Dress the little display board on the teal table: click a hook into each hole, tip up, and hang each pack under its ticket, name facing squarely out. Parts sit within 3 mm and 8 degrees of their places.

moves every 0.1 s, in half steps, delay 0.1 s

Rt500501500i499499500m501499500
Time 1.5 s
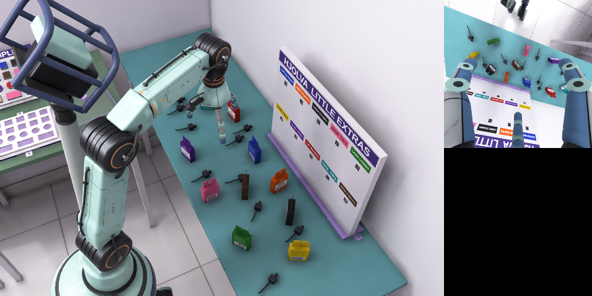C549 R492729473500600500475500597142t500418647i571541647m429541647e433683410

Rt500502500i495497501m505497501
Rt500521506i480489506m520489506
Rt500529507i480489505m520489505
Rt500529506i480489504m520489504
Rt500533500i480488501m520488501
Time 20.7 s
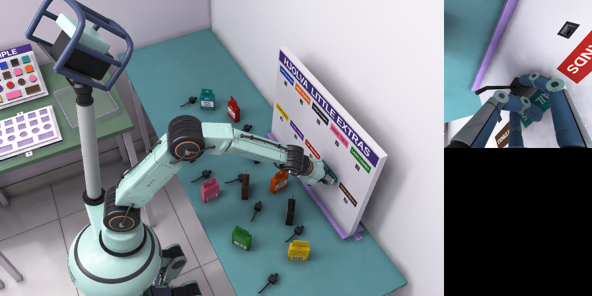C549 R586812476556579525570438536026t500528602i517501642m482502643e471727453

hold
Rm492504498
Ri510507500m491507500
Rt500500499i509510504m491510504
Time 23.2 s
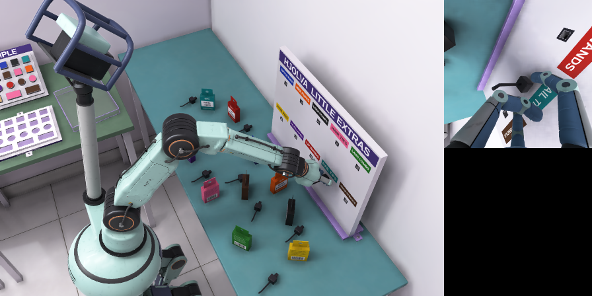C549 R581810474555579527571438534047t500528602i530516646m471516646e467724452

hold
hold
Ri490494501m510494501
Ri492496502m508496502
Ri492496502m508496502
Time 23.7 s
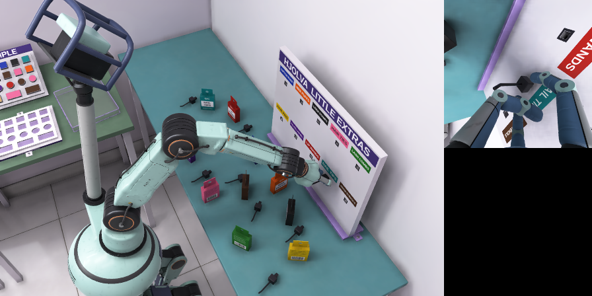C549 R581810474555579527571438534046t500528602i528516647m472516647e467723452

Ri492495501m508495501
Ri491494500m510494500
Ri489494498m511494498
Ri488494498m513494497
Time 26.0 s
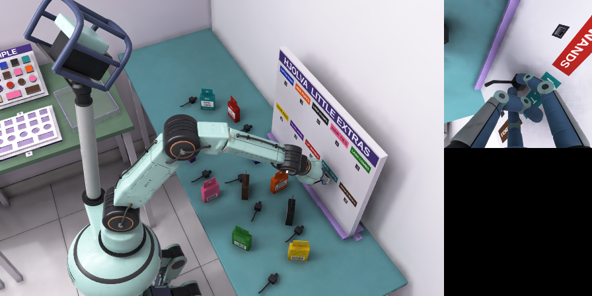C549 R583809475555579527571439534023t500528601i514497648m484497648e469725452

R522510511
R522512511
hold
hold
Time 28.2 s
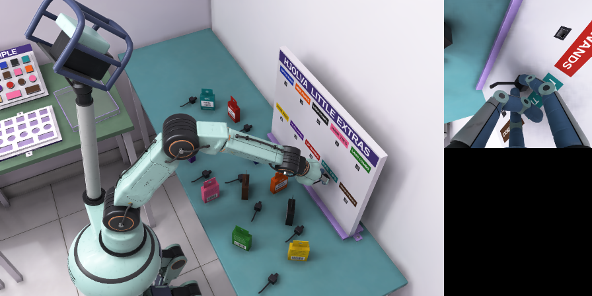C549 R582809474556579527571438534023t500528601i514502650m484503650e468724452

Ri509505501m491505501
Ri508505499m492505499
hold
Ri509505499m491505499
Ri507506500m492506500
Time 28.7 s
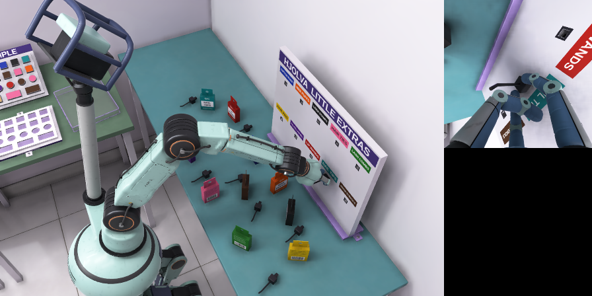C549 R582810475555579527571438534031t500528602i520506649m479506648e468724452

Ri504506500m497506500
Ri501505499m500505499
Ri499503499m502503499
Ri499502499
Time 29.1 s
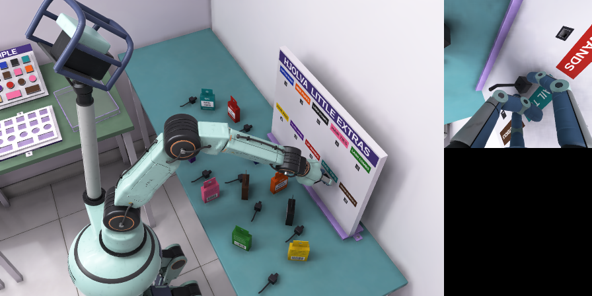C549 R582810475555579527571438534041t500528602i525512648m474512648e468724452

hold
Ri500501499
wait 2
R495490497
R489480492
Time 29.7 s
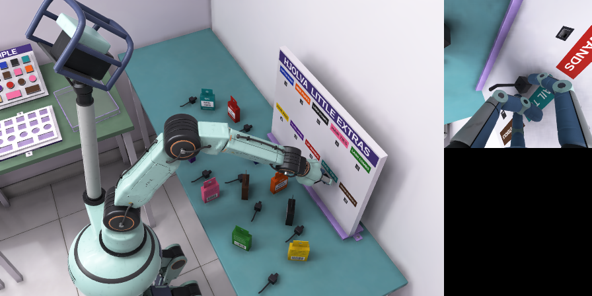C549 R582810475555579527571439534040t500528602i524514647m475514647e468724452

R474472476498498502500m501501499
R463472455497496505500
R453480428495492509500
R444490405494490511500
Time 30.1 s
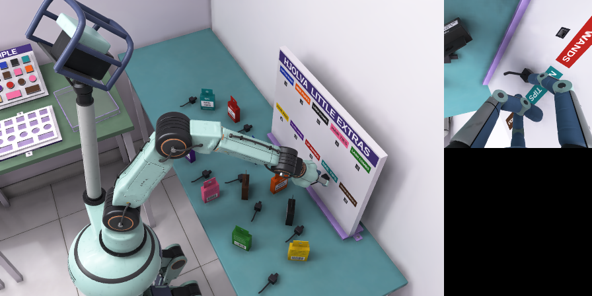C549 R576805467553580527572441537040t500528602i525514647m476514646e463720450

R440500396494488513500
R438510392494488513500
R440520394492488513500
R440526396490488514500
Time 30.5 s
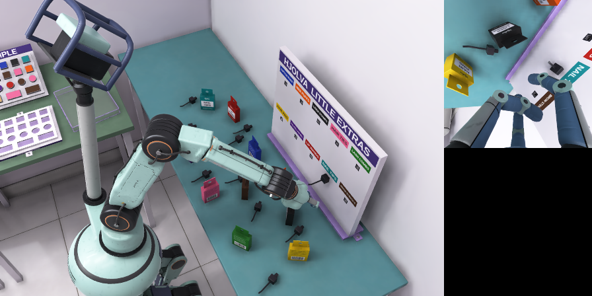C549 R562805445544586527573449545040t500528602i525514647m476514646e457716444

R442534395490488514500
R442542395492488513500
R445550401492488513500
R447556403490488512500
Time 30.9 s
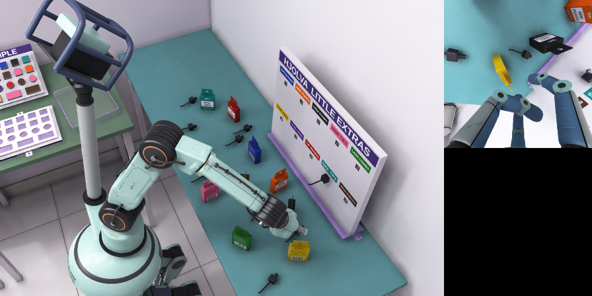C549 R549813422533591525572458555040t500528602i525514647m476514646e456716438

R448562407490488512500
R451568412490488512500
R459576425490488512500
R470574446489490510500
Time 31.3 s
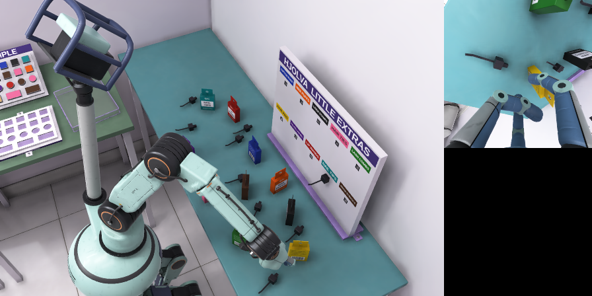C549 R538827403523595522570468564040t500528602i525514647m476515646e461720430

R483562470491492507500
R494542489
R500522498
hold
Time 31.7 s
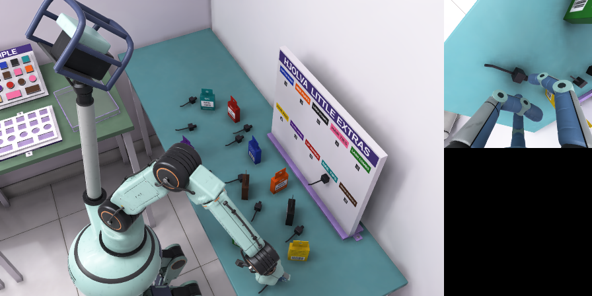C549 R535839397518597519568474569040t500528602i525514647m476515646e467724425

hold
hold
hold
R494510499
R489522496500498500500
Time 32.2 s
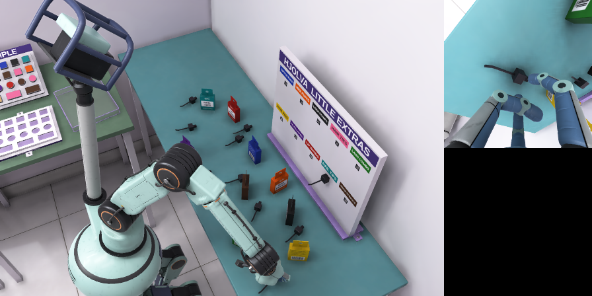C549 R535839397518597518568474569040t500528602i525514647m476515646e467725425

R491532495
R495534497
R498528498
R500518500
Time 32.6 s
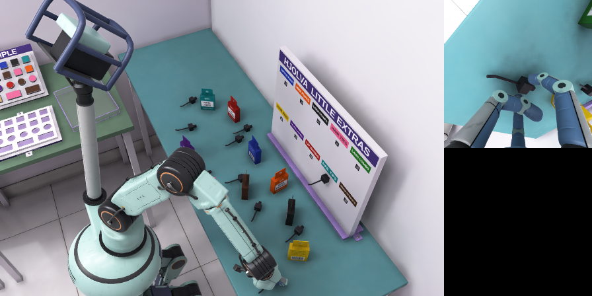C549 R533846396518597519567474569040t500528602i525514647m476515646e469726423

hold
R500502500
hold
hold
Ri492495500m507495500
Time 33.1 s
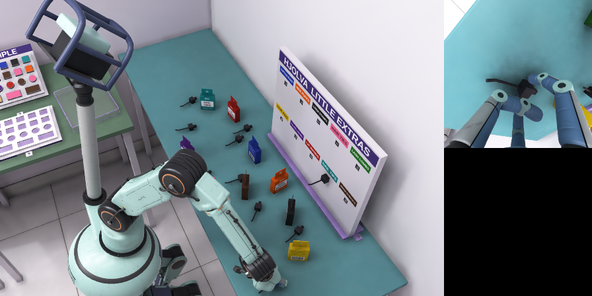C549 R533848396518597519567474569040t500528602i525514647m476515646e470728423

hold
hold
Ri496498500m504498500
Ri494498499m506497499
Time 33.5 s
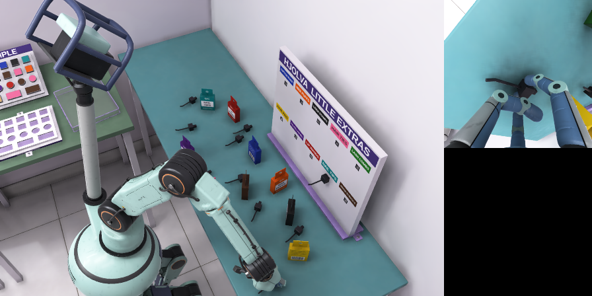C549 R533848396518597519567474569032t500528602i519510647m481510647e470727423

Ri492497499m509497499
Ri491497497m510496498
Ri489497496m512496496
Ri488498494m513497494
Rm513498494
hold
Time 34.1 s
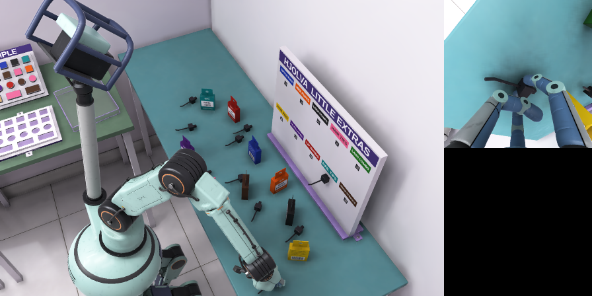C549 R533848396518597519567474569029t500528602i518509647m482509647e470727423

hold
R500492500
R500480502
R502458502
R505436503500502500500
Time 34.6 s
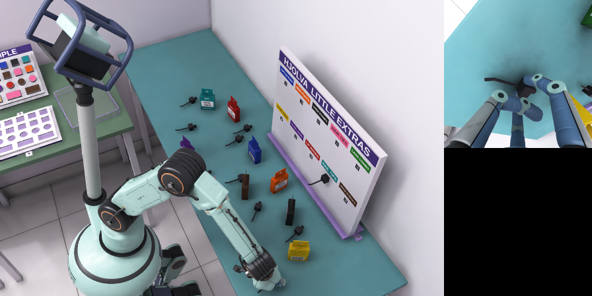C549 R533847396518597519567474569029t500528602i519509647m483509647e469727423

R514410516500506500500
R527394532502510500500
R546398554502514500500
R563412572502516500500
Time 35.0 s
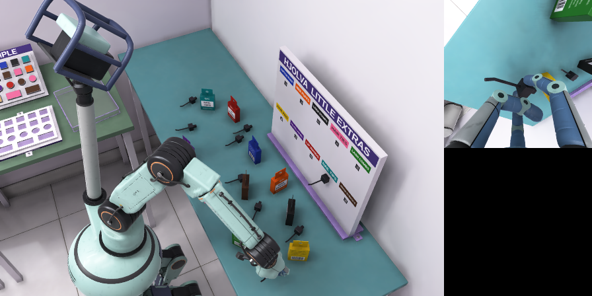C549 R535831398519596518569474567029t500528602i519509647m483509647e462720429

R575434586502516498500
R580452591502516498500
R585470597504518497500
R589486596504520497500
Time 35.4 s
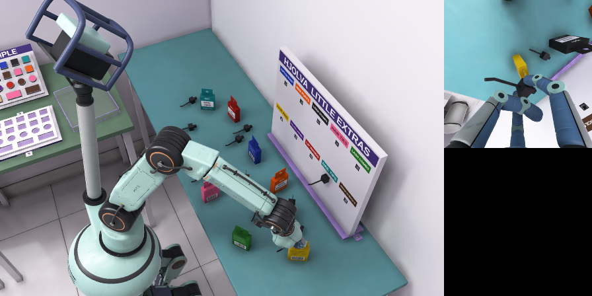C549 R552812417522596516577473557029t500528602i519509647m483509647e462719436

R595498595501518496500
R598504591501516496500
R598506576502514498500
R598506562502510498500
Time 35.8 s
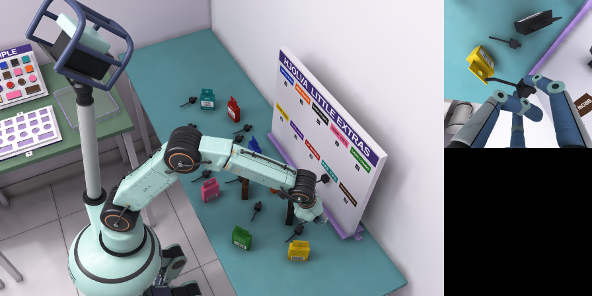C549 R572811437526596514584471546029t500528602i518509647m483509647e472727441

R575504540
R548502523502502498500
R524500509
hold
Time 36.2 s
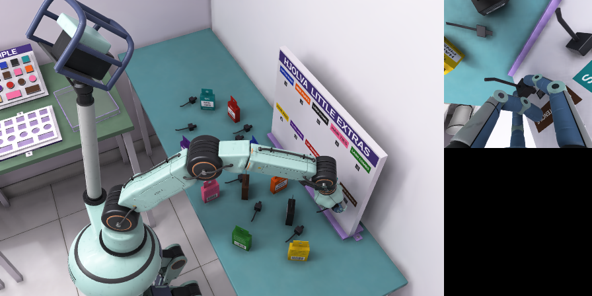C549 R587812447526596513586471542029t500528602i518509647m483509647e485739444

hold
hold
R500500500500500498500
hold
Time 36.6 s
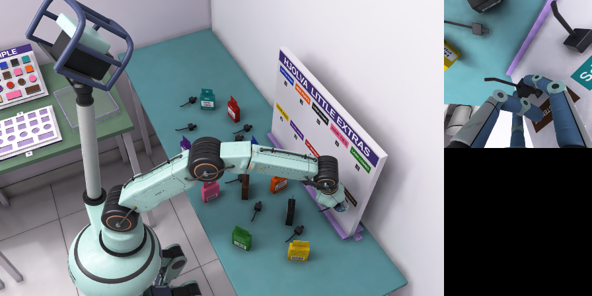C549 R589812447527595513586470541029t500528602i518509647m483509647e485740444

hold
hold
R507500503498500500500
R513500506498500498500
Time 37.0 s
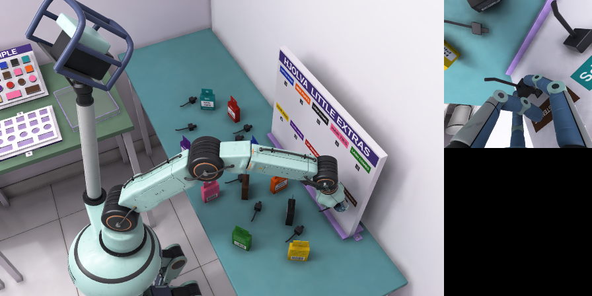C549 R589812447528595513586469541029t500528602i518509647m483509647e485739444

R515500508498500498500
R515498506
R513500506
R511502504
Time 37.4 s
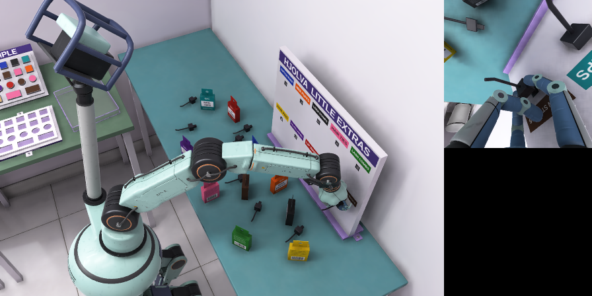C549 R592811449528595511586470542029t500528602i518509647m483509647e487742445

R507500503
hold
hold
hold
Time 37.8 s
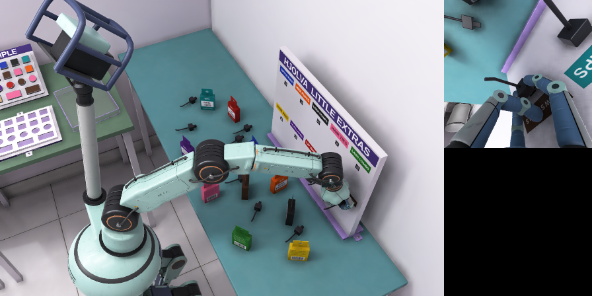C549 R593812449528595511586469542029t500528602i518509647m483509647e488744445

R500500500503500493500
R500502500506500487500
R498502500511500478500
R500502500514500472500
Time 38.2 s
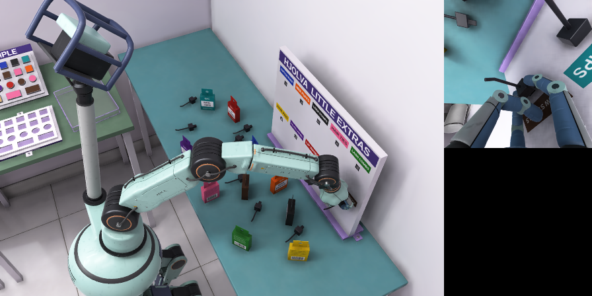C549 R593812450533594513584465541029t500528602i518509647m483508647e486741445

R500502500514500470500
R500502500512500472500
R502502502509500480500
R504500501506500487500
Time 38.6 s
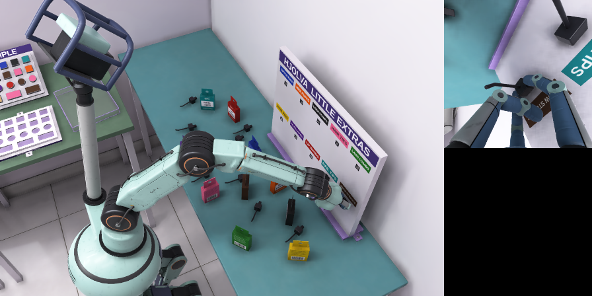C549 R594812450551583522574444537029t500528602i518508647m482508647e479733444

hold
hold
hold
Ri507504500m492504500
Ri509505499m491505499
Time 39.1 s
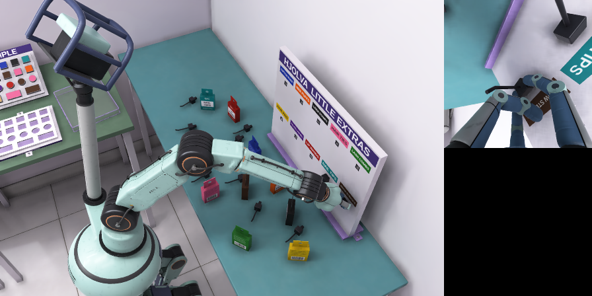C549 R595812450556579524571439535029t500528602i518508646m482508647e478732443

Rm491505499
Ri507504500m493505500
Ri501502501m499502501
Ri498501501m502501501
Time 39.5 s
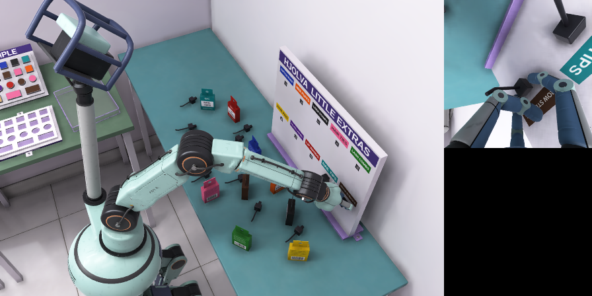C549 R595812450556579524571439535041t500528602i526513645m474512646e478732443

hold
Rm502500500
hold
hold
R495496497502500500500
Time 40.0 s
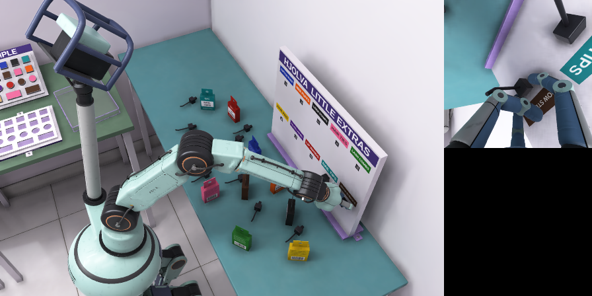C549 R595812450556579524571439535041t500528602i525514647m475514647e478732443

R489492496
R487492494504500501500
R487494494
R493496495
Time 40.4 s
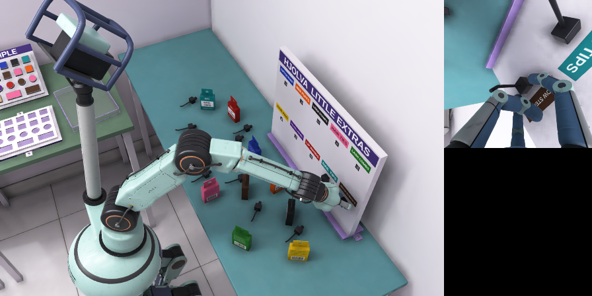C549 R593811450556579525571438535041t500528602i525514647m475514647e477731443

hold
hold
hold
Ri492496502m508496502
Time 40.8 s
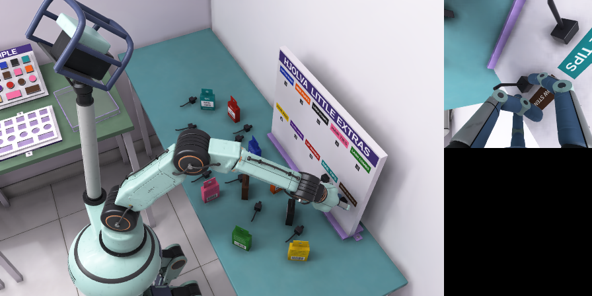C549 R592810449555579526571439534041t500528602i525514647m475514647e476730443

hold
Ri492496501m508496501
Ri490494499m510494499
Ri490494499m511494498
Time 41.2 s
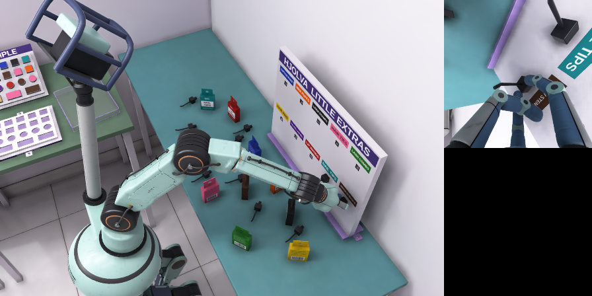C549 R592810449555579526571439534031t500528602i518510649m482510649e476730443

Ri491495500m510495499
Ri489496498m512495497
Ri486496496m513496496
hold
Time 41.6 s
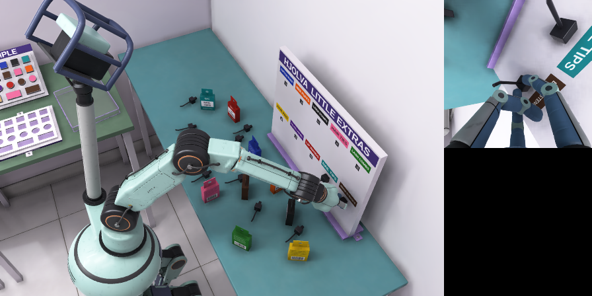C549 R592810449556579526571438534025t500528602i515507651m485507650e476730443

Ri489499497m511498497
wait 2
R507504505
R513502508
R518504510
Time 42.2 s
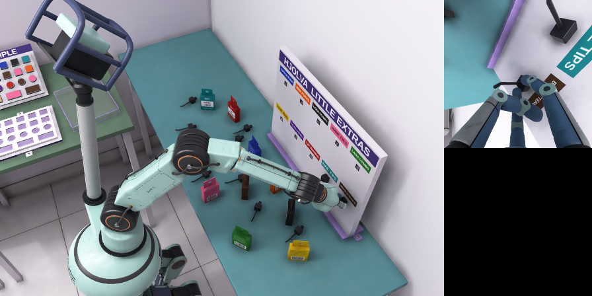C549 R592810449556579526571438534023t500528602i514505651m485506651e476730443

R522506511
R526506514m510504498
R529508516m511505498
R529510516
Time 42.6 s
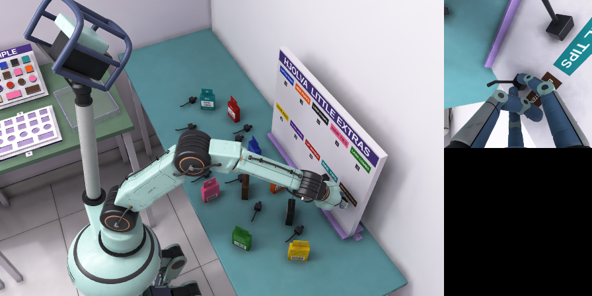C549 R594809450555579526571439534023t500528602i515497649m485497649e477731443

R529512516
R526512514t500500499
R522514513
R513516508
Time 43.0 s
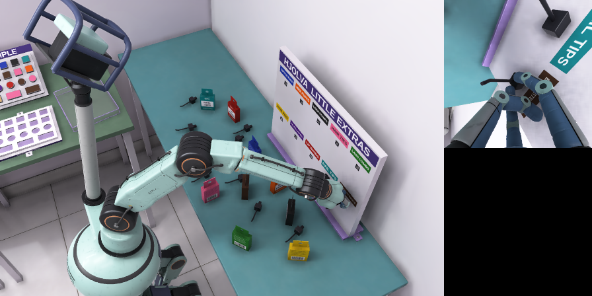C549 R596808450555579526572439534025t500528602i515491647m485491647e479733443

R503518504
R496518501
R494516499
R498514500t500500501i489507498
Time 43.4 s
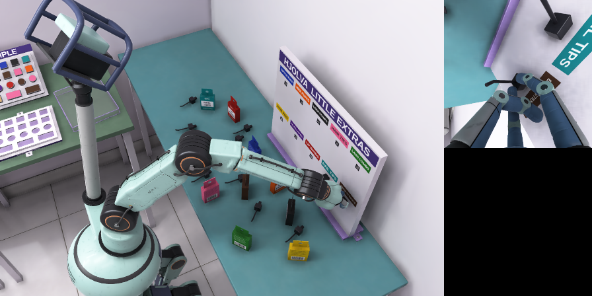C549 R594809450556579526571439534022t500528601i514498649m485498649e477731443

R503510504i488503497m512503497
Ri488501496m513500496
Rt500500499i487500496
Rt500500498i509505501m491505501
Ri508505500m492505500
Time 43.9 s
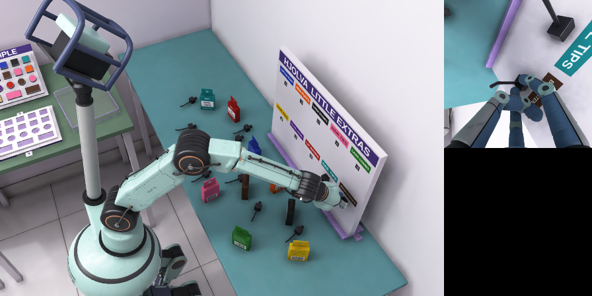C549 R593809449556579526571438534022t500528602i514502650m485502650e476730443

Ri508506500m492506500
Rt500500501i507506499m493507499
Ri506504501m491509501
Rt500500502i504501501m487512503
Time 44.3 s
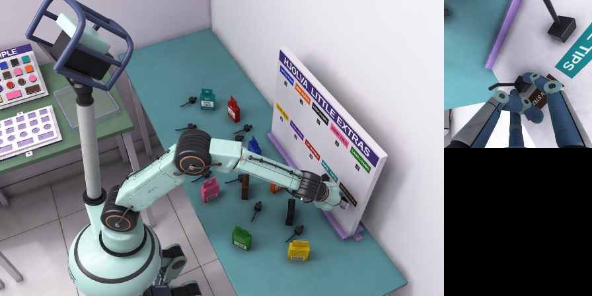C549 R593810450556579526571439534031t500528600i522507650m481504648e477731443

R500502500i501501501m493507502
Ri499503498m500502499
Ri500505497m504500497
Rm504500497
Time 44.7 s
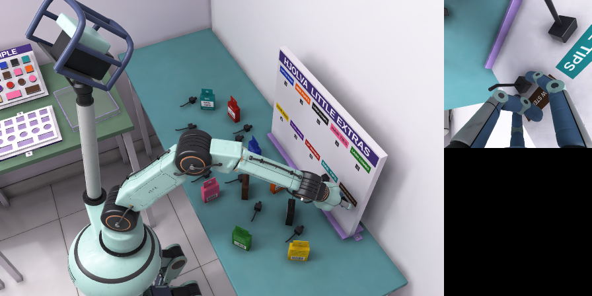C549 R594810450556579526571439534042t500528602i525509651m471514651e477731443

Ri501503498
Rm501501499
hold
R500498500
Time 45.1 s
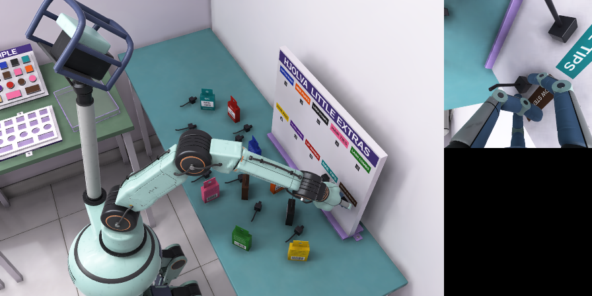C549 R594810450555579526571439534040t500528602i525514647m476514647e477731443

R496490499
R488480498500498500500
R472474500498494502500
R454474505497490505500
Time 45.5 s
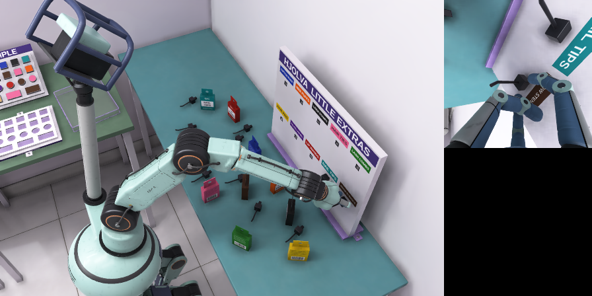C549 R592807450555579527571439535040t500528602i525514647m476514647e476730443

R429486512495482509500
R408500522494474513500
R393514528490470516500
R389524530488468516500
